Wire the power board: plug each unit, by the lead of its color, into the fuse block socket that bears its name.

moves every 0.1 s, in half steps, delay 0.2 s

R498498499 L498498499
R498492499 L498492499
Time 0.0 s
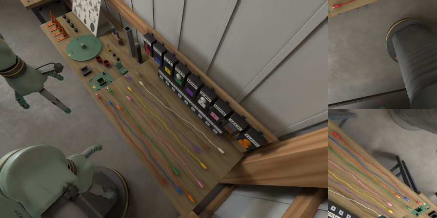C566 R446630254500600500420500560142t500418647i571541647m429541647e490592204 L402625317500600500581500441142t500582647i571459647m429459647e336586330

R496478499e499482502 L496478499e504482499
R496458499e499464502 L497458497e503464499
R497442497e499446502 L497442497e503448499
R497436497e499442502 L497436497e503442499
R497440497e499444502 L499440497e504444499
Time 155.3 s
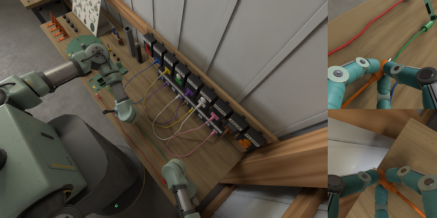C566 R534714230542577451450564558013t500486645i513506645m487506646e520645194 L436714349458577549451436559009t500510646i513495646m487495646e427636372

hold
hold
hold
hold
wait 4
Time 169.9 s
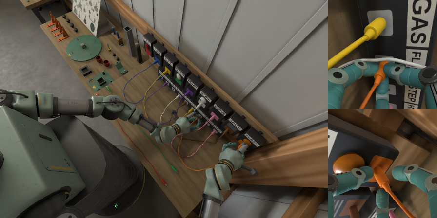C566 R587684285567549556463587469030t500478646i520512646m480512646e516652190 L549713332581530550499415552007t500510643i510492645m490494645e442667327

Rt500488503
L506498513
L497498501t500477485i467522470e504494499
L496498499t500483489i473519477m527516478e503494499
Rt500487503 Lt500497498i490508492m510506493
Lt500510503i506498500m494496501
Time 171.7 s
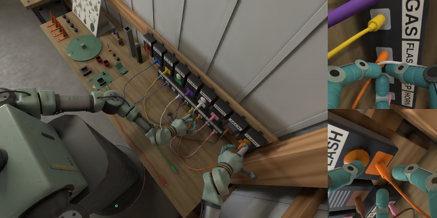C566 R582679281566550556462587468040t500463650i520512646m480512646e515647183 L542710327581532550501415553001t500511641i506496639m493496639e438668335

R420468450475508536500t500511497 L411420470473510529500
R423482466480516538500 L396440501470502530500i502499501m498499501
R426496480483522534500 L384460527468494529500
R429508490488528534500 L377478547468488529500
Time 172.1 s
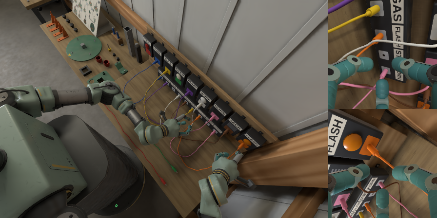C566 R568672270557568546446573459032t500475647i520512646m480512646e514636176 L527696318577551537518426565029t500523647i520489646m481489646e432666349

R431514492489532532500 L374484557469484527500e435516562
R432514495489534532500 L371488558469484527500e433508563
R432516493489534532500 L370488560469482527500
R434516495489532532500 L370490560469482527500
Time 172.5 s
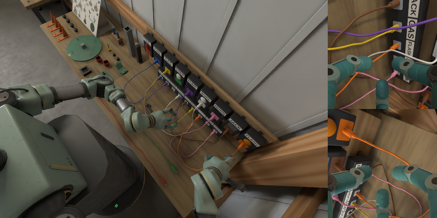C566 R556674268549581532427558464031t500476646i520512646m480512646e517635181 L506692325566569531524442578030t500523647i520488647m480488647e421669360

R434516494489532532500 L372490561469482527500
R434516495489534530500 L374492557471480528500
R434516494490534528500 L377494554475478527500t500498500i498501500m502501500
R432518495491534524500 L382498551480474527500t500494498i493504497m507504497
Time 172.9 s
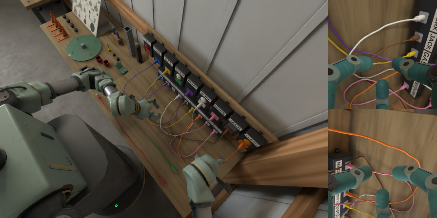C566 R545678266537591518412541477031t500476646i520512646m480512646e520634187 L485691335552582523524461589030t500523647i520488647m480488647e408666372

R432520493491536520500t500502500i498499500m501499500 L386500546485472524500t500499500i499501500m501501500
R430524494491536514500t500505498i494496497m506496497 L392504542490468522500t500493497i491505496m509505496e444448550
R430526494490538509500t500501500i499499500m501499500 L395508537494464521500t500501501i501499501m499499501e453450543
R428528493490538503500t500506498i492495497m507496497 L401510535501462520500t500495498i493504497m507504497e466448535
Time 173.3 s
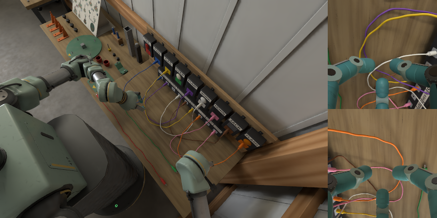C566 R534682265527596506404527494030t500477646i519511646m481511646e522633192 L465691343537591519515474595022t500519646i517491645m484491645e397657383

R427530495492540497500t500516493i480489489m519489489 L406512530508460520500t500503502i504498502m496498502e480444531
R427532495493540491500t500501500i499500500m500500501 L410514527512458519500
R425534497493540485500t500507497i491495495m509495496 L412516526515456518500
R425536497492540482500t500491505i511507506m490506506 L413518524515456518500
